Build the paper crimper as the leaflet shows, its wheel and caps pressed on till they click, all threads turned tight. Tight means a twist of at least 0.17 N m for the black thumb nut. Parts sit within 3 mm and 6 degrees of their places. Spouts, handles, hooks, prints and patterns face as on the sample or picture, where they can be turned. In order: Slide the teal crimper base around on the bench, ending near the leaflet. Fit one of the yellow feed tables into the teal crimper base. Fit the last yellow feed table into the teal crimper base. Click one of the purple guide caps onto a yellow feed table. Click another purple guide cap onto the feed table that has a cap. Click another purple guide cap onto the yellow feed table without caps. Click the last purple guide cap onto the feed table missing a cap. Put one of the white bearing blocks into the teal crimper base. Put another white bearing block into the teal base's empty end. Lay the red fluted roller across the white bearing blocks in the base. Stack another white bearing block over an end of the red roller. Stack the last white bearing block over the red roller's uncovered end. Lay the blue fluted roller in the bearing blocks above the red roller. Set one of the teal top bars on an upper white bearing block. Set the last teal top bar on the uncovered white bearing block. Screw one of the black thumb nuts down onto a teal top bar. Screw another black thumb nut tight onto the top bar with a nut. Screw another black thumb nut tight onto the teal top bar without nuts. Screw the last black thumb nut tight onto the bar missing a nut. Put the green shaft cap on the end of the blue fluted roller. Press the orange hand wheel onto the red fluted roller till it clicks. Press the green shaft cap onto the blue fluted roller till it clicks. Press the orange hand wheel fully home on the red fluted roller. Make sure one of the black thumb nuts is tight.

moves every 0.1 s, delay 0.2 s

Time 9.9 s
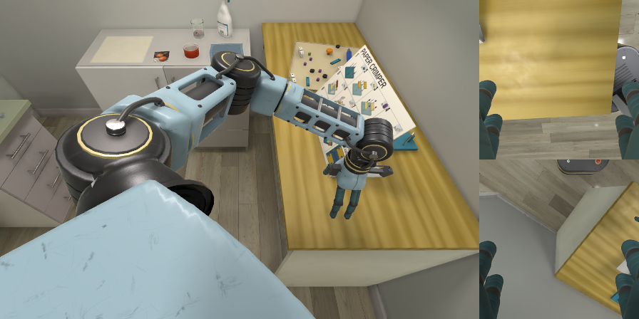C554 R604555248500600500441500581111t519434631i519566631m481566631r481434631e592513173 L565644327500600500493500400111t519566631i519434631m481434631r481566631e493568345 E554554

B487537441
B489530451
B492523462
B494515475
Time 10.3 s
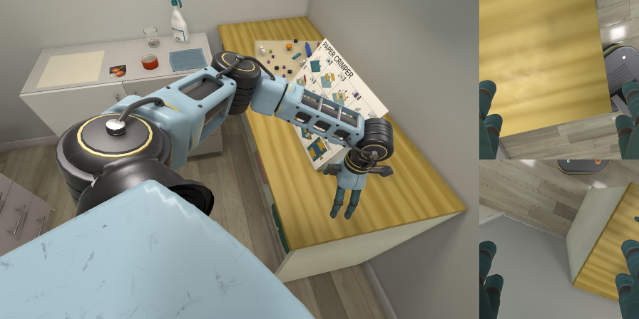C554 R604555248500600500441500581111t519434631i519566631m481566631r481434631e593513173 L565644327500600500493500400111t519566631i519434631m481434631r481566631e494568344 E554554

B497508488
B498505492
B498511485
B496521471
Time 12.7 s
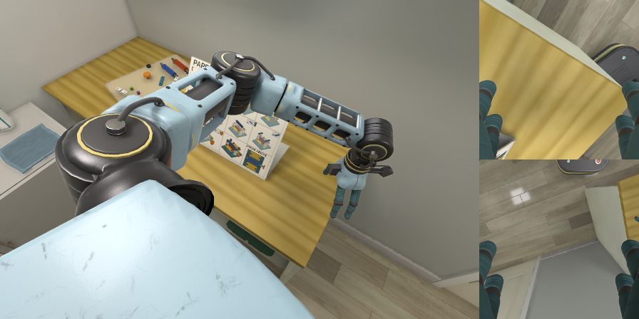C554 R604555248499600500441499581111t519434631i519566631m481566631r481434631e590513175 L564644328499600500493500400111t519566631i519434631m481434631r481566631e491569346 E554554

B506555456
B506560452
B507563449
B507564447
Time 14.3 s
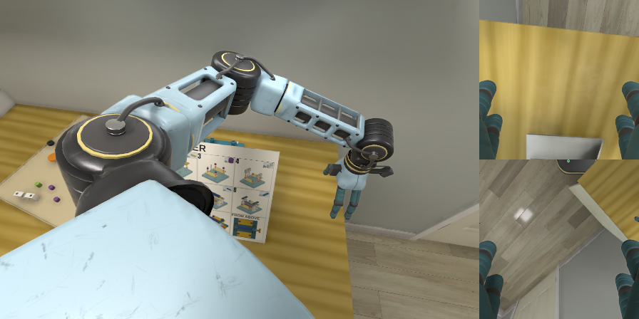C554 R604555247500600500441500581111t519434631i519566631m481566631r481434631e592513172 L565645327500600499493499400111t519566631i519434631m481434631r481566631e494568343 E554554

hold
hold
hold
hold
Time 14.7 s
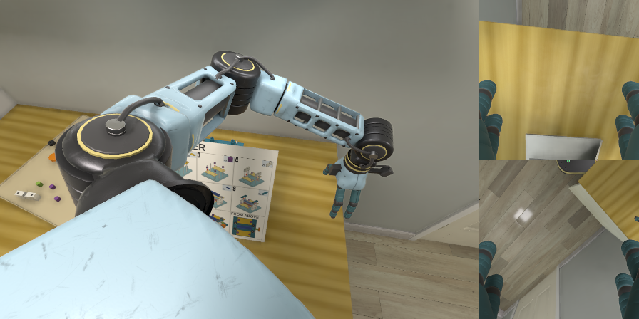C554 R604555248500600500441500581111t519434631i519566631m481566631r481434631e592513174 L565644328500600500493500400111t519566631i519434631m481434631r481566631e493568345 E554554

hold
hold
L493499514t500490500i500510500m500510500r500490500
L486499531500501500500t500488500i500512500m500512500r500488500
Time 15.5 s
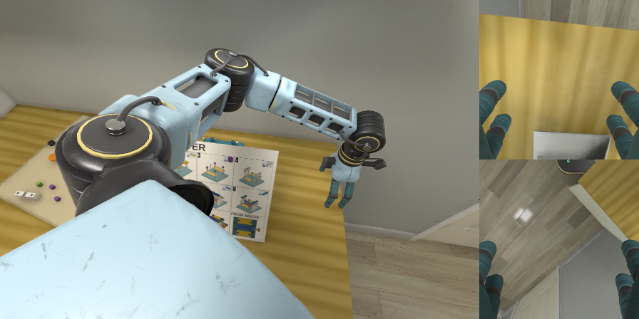C554 R604555248500600500441500581111t519434631i519566631m481566631r481434631e592513173 L562644334500600500493500400094t519555631i519444631m481444631r481556631e489568346 E554554

L461498564501502500500t500489500i500511500m500511500r500489500
L453498558501502500500t500489500i500511500m500511500r500489500
L444498547501502500500t500489500i500511500m500511500r500489500
L436498538t500488500i500511500m500511500r500489500
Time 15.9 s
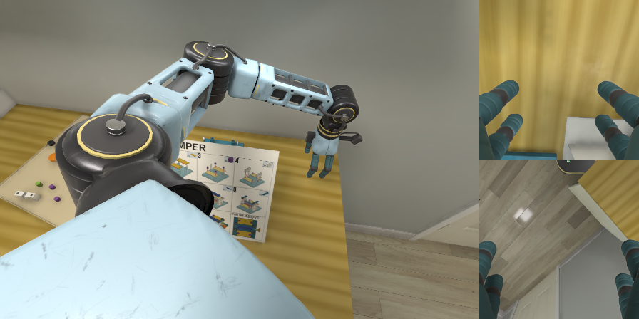C554 R604555248500600500441500581111t519434631i519566631m481566631r481434631e592513173 L553644355500600499491499400069t519542631i519457632m481457631r481544631e480566349 E554554

L430498529500502500500t500488500i500512500m500512500r500488500
L427498523500502500500t500487500i500512500m500512500r500488500
L426498520500502500500t500488499i500513499m500513499r500487499
L426498518t500494499i500512499m500512499r500488499
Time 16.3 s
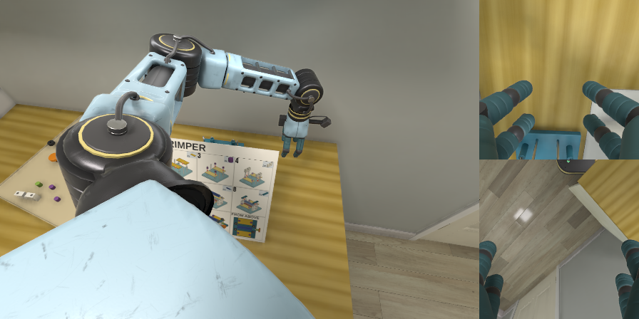C554 R604555248500600500441500581111t519434631i519566631m481566631r481434631e592513173 L535643368500600500489500401042t519527632i519469632m481469632r481531632e464563350 E554554

L426500518500502501500t500496500i500506500m500506500r500494500
L429503518500502501500i500505500m500505500r500495500
L440512515t500493497i500510496m500510496r500490496
L454519511t500499499i500502499m500502499r500498499
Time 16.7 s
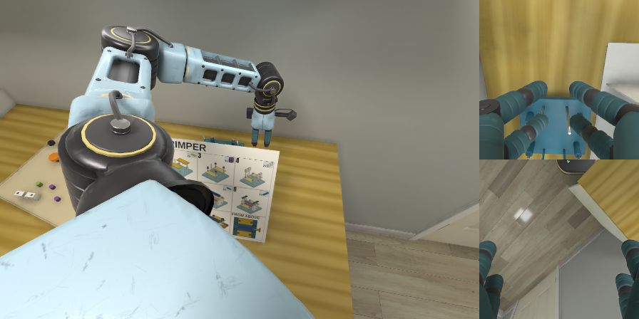C554 R604555248500600500441500581111t519434631i519566631m481566631r481434631e592513173 L512643375501600500487500401018t519517631i519482631m481482631r481518631e446559348 E554554

L471518506500501500500t500501500i500500501m500500501r500500501
Lt500503502i500497502m500497502r500503502
hold
hold
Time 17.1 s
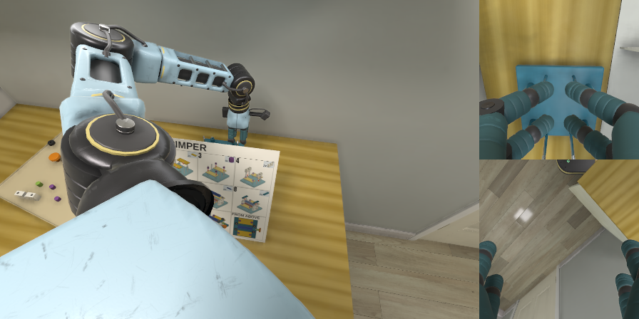C554 R604555248500600500441500581111t519434631i519566631m481566631r481434631e593513173 L496648379500600500485500401011t519514630i519487630m481487630r481514630e438557345 E554554

hold
hold
hold
hold
L501499498
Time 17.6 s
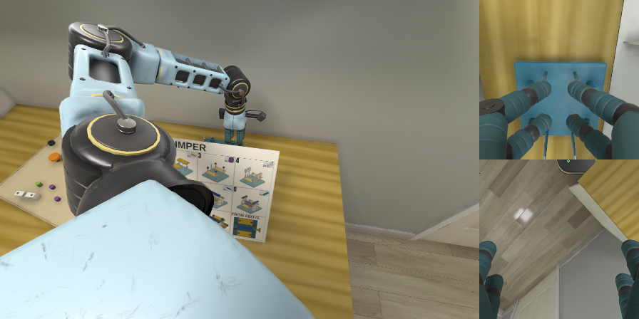C554 R604555248500600500441500581111t519434631i519566631m481566631r481434631e592513173 L494649379500600500485500401014t519515631i519485631m481485631r481515631e437556344 E554554

hold
hold
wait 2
L499508497
L499518497
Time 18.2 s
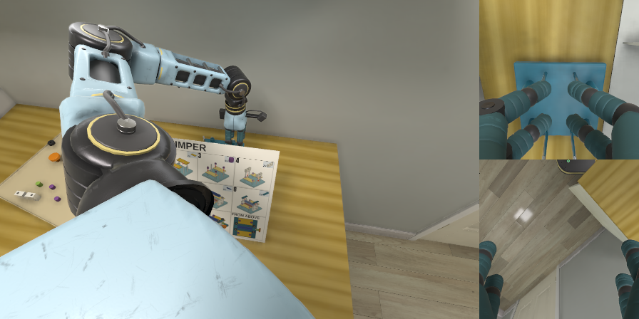C554 R604555248500600500441500581111t519434631i519566631m481566631r481434631e593513173 L495649379500600500485500401014t519515631i519485631m481485631r481515631e437556344 E554554

L499529497
L500537497
L500540498
L499541498
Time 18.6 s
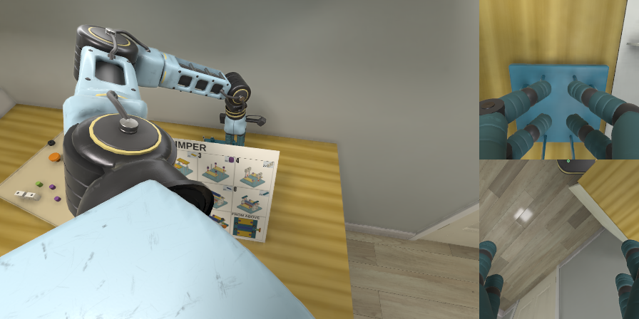C554 R604555248500600500441500581111t519434631i519566631m481566631r481434631e593513173 L495655379500600500485500401014t519515631i519485631m481485631r481515631e439558345 E554554

L499535498
L500527498501501500500e515511503
L505516498e514508503
L510507498e514505504
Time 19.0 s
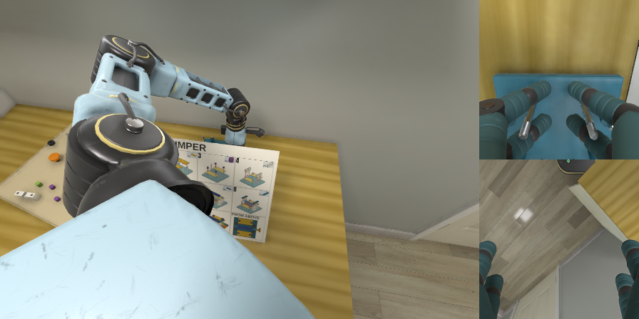C554 R604555248500600500441500581111t519434631i519566631m481566631r481434631e592513173 L495667379500600499485499401014t519515631i519485631m481485631r481515631e444563346 E554554

L515502497
L518500496
L524499496
L533499495
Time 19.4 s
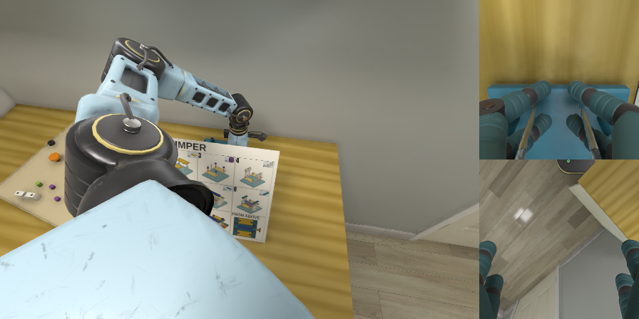C554 R604555248500600500441500581111t519434631i519566631m481566631r481434631e593513173 L497670378500600500484500401014t519515631i519485631m481485631r481515631e448565347 E554554

L545499495
L556498495
L562499497r500499500
L564499498
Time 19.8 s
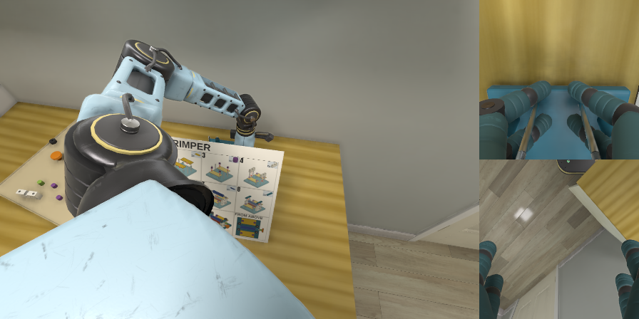C554 R605554248501600500441501581111t519434631i519566631m481566631r481434631e596513173 L505670378500600500484500401014t519515631i519485631m481485631r481516631e455566348 E554554

L562499499r500498499
L562498499r500497499
L560498499m500497501r500496499
L561498498r500495499
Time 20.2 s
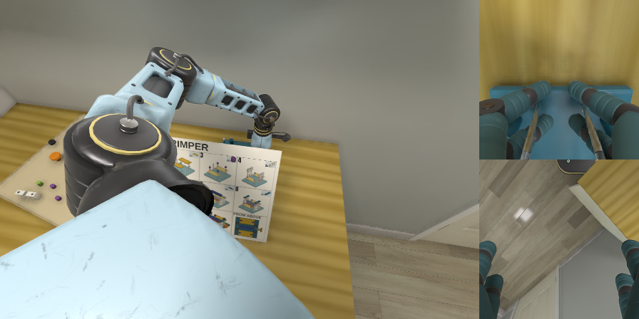C554 R605554248500600500441500581111t519434631i519566631m481566631r481434631e595513173 L518670378499600500485500401014t519515631i519485631m481487631r481518632e464570349 E554554

L562498496r500494499
L561498493500502500500m500496501r500493499
L559498487500508500500
L555498480500515500500r500494499
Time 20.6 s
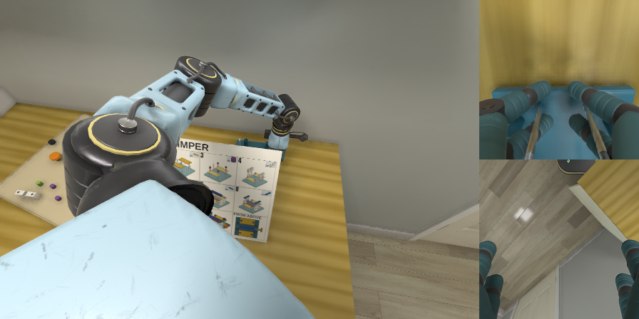C554 R605554248500600500441500581111t519434631i519566631m481566631r481434631e595513173 L533670378500600500484500401014t519515631i519485631m481486631r481517632e476573348 E554554

L551498473500520499500r500495498
L550498467500523499500m500499500
L547498463500525500500m500501500
L545498459500525500500m500503499r500499500
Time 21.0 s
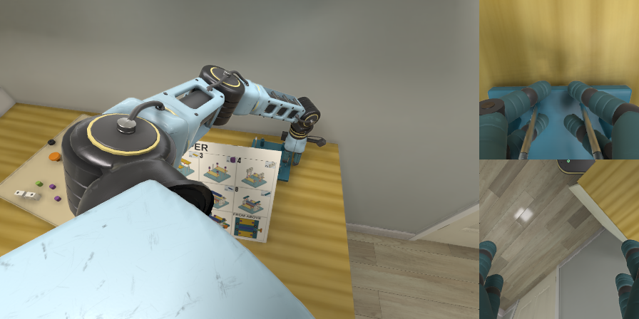C554 R605554248500600500441500581111t519434631i519566631m481566631r481434631e594513172 L546670374500600500471500404014t519515631i519485631m481481632r481512630e487576344 E554554

L543498455500526500500m500505499r500501500
L539498452500526500500m500506499r500503501
L536498449500526500500m500508499r500504501
L532498448499525500500m500509499r500505502
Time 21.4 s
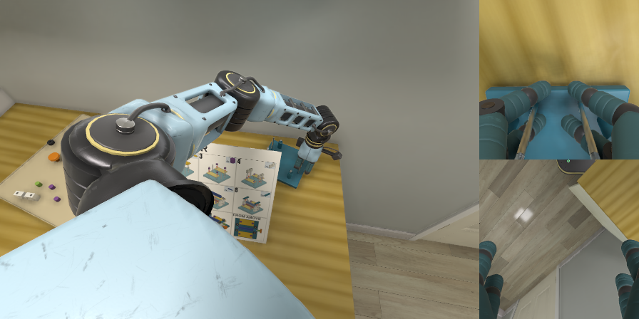C554 R605554247500600500441500581111t519434631i519566631m481566631r481434631e594513171 L556670364499600500448500414014t519515631i519485631m481479632r481510630e494577340 E554554

L528498446499525500500m500510498r500505502
L524498445499525500500r500506502
L521498443499525500500m500510497r500506501
L518498442500525500500m500510497
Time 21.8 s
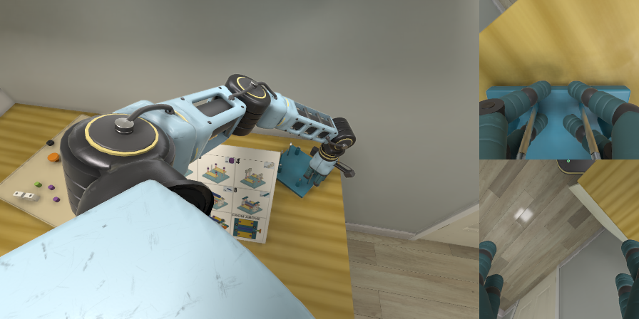C554 R604554247500600500441500581111t519434631i519566631m481566631r481434631e593513171 L564670352499600500428500431014t519515631i519485631m481481632r481512631e499577337 E554554

L515498441500525500500m500510497r500505501
L511498439500525500500m500510497r500505501
L506498440500525500500
L503498439499525500500m500509497
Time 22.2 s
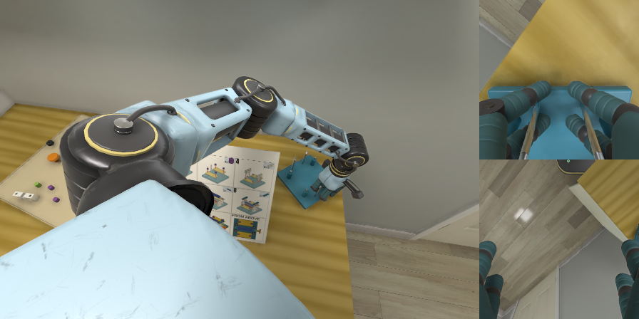C554 R604554247500600499441500581111t519434631i519566631m481566631r481434631e593513170 L567670340500600500414500449014t519515631i519485631m481484632r481515631e501577335 E554554

L499498440499525500500
L496498440499524500500m500508497
L492498441500524500500
L488498441500524500500r500502501
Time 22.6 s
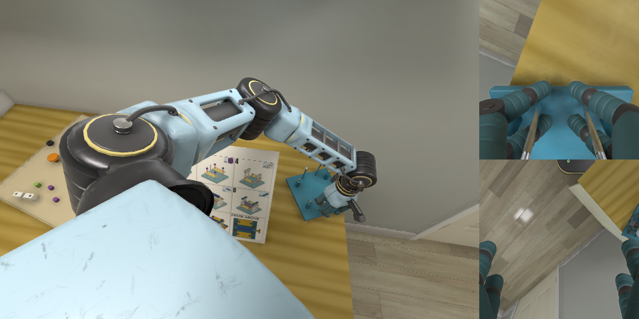C554 R604555247500600499441500581111t519434631i519566631m481566631r481434631e592513170 L568670324500600500403500476014t519515631i519485631m481486631r481517631e502577334 E554554

L484498442500525500500m500506498
L481498443500525500500r500501501e506498496
L478498445500525500500
L475498446500524500500m500505498r500501500
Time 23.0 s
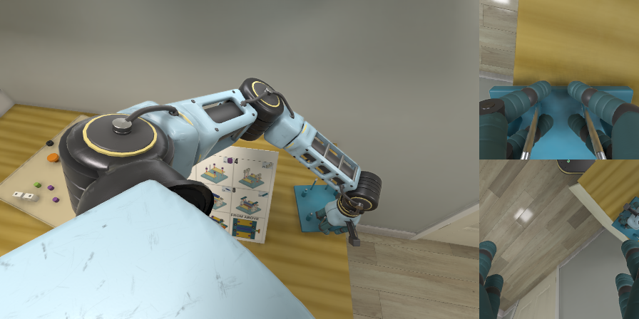C554 R603555247500600499441500581111t519434631i519566631m481566631r481434631e591513170 L565670310500600500400500501014t519515631i519485631m481487631r481517632e503577333 E554554

L471499448500524500500r500500499
L468499450500524500500
L465499453499524500500
L462498455499524501500
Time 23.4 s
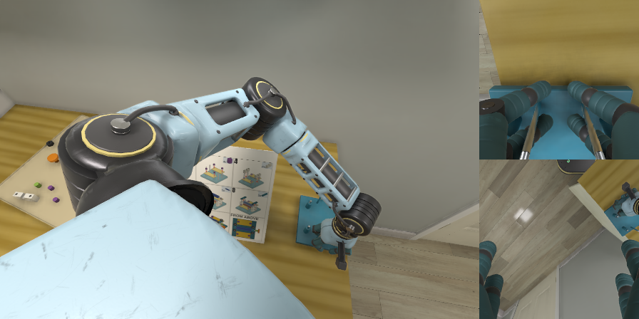C554 R603555247500600499441500581111t519434631i519566631m481566631r481434631e591513171 L559670297500600501404500526014t519515631i519485631m481486631r481516631e503576333 E554554

L462498460499523501500m500505499r500501501
L464498465500520501500m500504499
L469499472500516500500
L474499477500512500500
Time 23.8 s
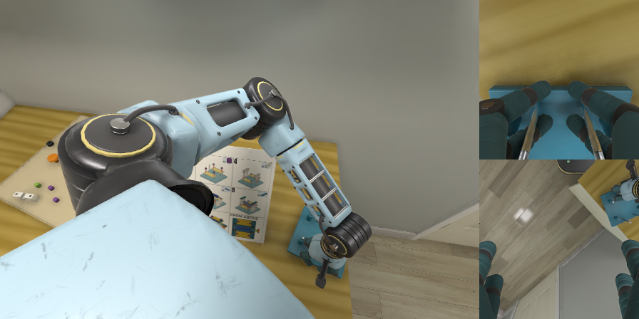C554 R603555247500600500441500581111t519434631i519566631m481566631r481434631e591513171 L550670287500600500413500549014t519515631i519485631m481486631r481515631e503576334 E554554

L480499484500508500500
L486499488m500504499
hold
Lm500503499r500500499
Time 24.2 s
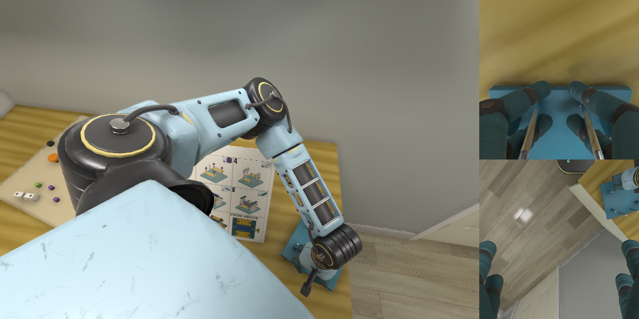C554 R603555247500600500441500581111t519434631i519566631m481566631r481434631e591513171 L544670283500600500420500560014t519515631i519485631m481486631r481516631e503576334 E554554

hold
hold
hold
Lm500502499
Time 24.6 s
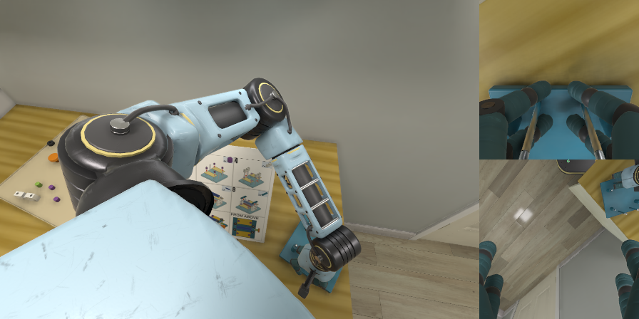C554 R603555247500600500441500581111t519434631i519566631m481566631r481434631e591513172 L544670282500600500420500560014t519515631i519485631m481486631r481515631e503576334 E554554

Lr500500501
Lm500501500
hold
Lr500499500
Lm500500501
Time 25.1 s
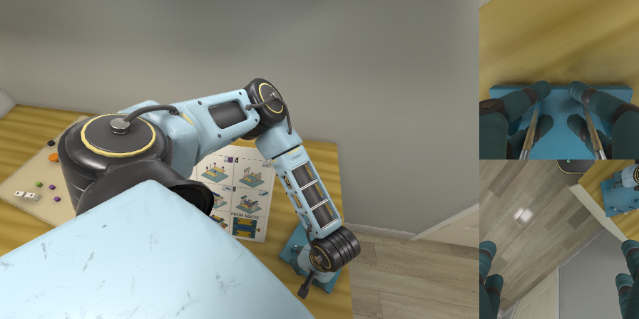C554 R604555247500600500441500581111t519434631i519566631m481566631r481434631e592513173 L543671282500600500420500560014t519515631i519485631m481487630r481516632e504577334 E554554

Lm500499500r500498499
L500497502
L503494505
L504482506
L503468504
L501451502m500499500r500501500
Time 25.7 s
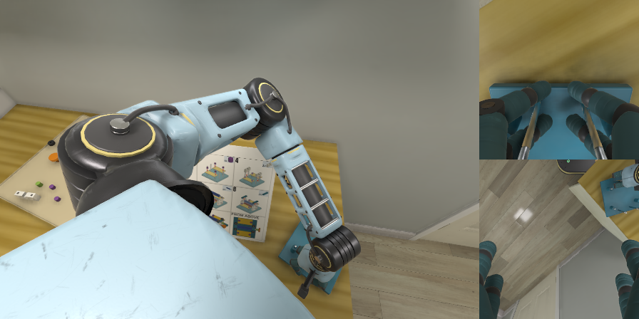C554 R604555248500600500441500581111t519434631i519566631m481566631r481434631e592513173 L544670282500600500420500561014t519515631i519485631m481486631r481515631e504576335 E554554

L499437498
L497431488
L494431477
L493446468
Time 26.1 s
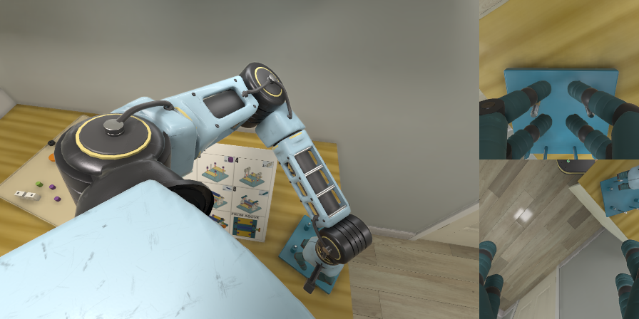C554 R604555248500600500441500581111t519434631i519566631m481566631r481434631e592513173 L545660284500600500420500561014t519515631i519485631m481485631r481515631e503570339 E554554

L492465465
L494482472
hold
hold
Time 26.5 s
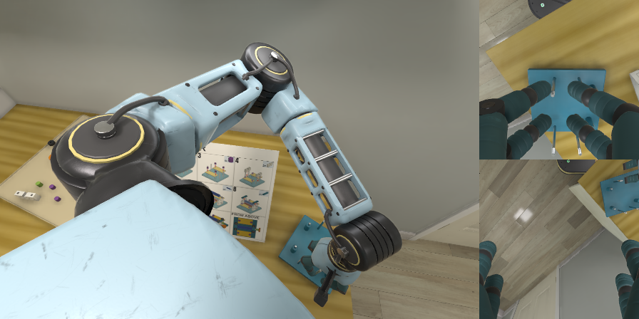C554 R604555248500600500441500581111t519434631i519566631m481566631r481434631e592513173 L544640276501600500420500560014t519515631i519485631m481485631r481515631e507562338 E554554

L498499497
hold
hold
hold
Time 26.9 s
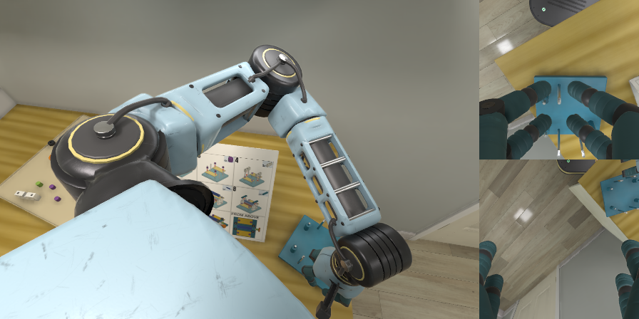C554 R604555248500600500441500581111t519434631i519566631m481566631r481434631e592513173 L543638272500600500420500560014t519515631i519485631m481485631r481515631e509562337 E554554

hold
L499500501
hold
hold
hold
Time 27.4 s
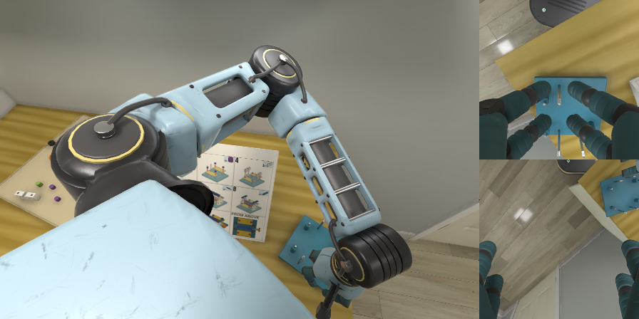C554 R604555248500600500441500581111t519434631i519566631m481566631r481434631e592513173 L543638271500600500420500561014t519515631i519485631m481485631r481515631e509562337 E554554

L498500500
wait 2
B498502503
B490510511
B479522524
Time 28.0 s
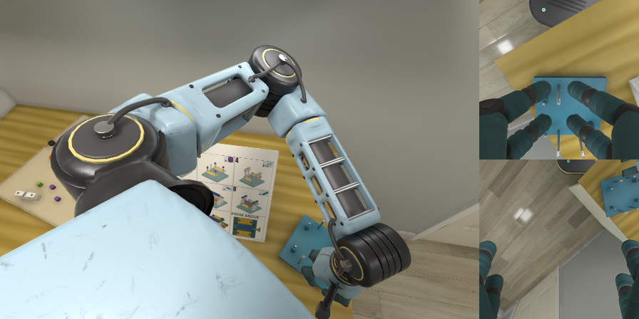C554 R604555248500600500441500581111t519434631i519566631m481566631r481434631e592513173 L543638272500600500420500561014t519515631i519485631m481485631r481515631e509562337 E554554

B468532536
B462537543
B460539543
B465535539
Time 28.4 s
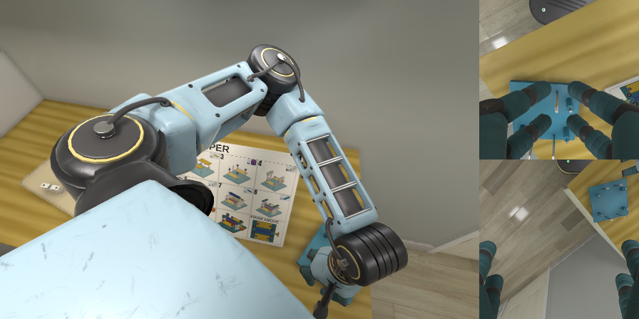C554 R602555248499600500441500581111t519434631i519566631m481566631r481434631e591513172 L541638272499600500420499561014t519515631i519485631m481485631r481515631e510562337 E554554

B473527530
B485515517
B493508509
B492512512
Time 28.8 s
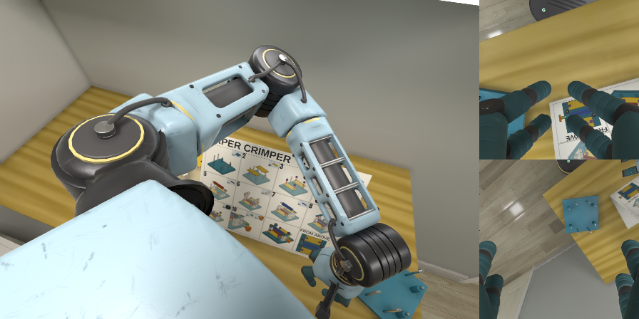C554 R605554247501600499441501581111t519434631i519566631m481566631r481434631e597513171 L544638271501600500420501561014t519515631i519485631m481485631r481515631e514562335 E554554

B483525524
B474537535
B469544542
B468546543
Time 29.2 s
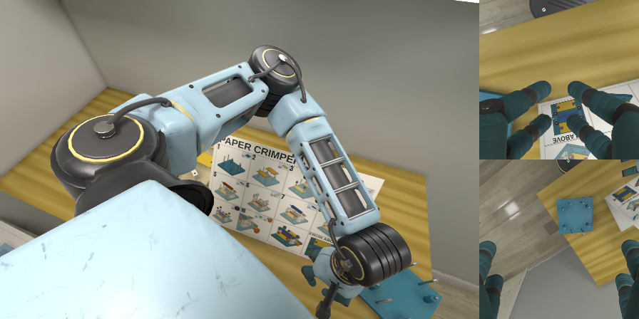C554 R603556248498600500442499581111t519434631i519566631m481566631r481434631e588513174 L540638273499600501420498560014t519515631i519485631m481485631r481515631e507562338 E554554

B472542539
B479531529
B488517516
B495508508
